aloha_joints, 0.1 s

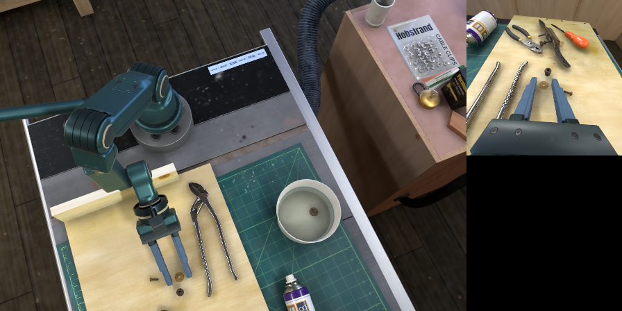R joints 37 45 136 144 56 -1, 350 -79 26, 83 -1 -56, -1 -100 0, 31. Camera 455 1 922, -32 13 -94, 37 93 0
[0.639, 0.779, 2.377, 2.519, 0.983, -0.010, 0.39]

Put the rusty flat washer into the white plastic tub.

[0.638, 0.780, 2.376, 2.518, 0.973, -0.006, 0.18]
